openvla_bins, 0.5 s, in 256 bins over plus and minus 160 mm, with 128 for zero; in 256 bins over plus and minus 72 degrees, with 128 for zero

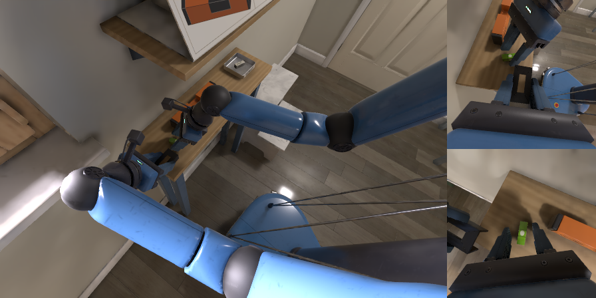R -151 -28 647, -59 40 70, -4 -88 46, 45. L -166 35 561, 32 -15 94, 82 54 -19, 36. Base. Camera 1394, 10 -47 -88

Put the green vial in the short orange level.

128 128 129 128 128 128 13 128 128 128 128 128 128 73 128 128 128
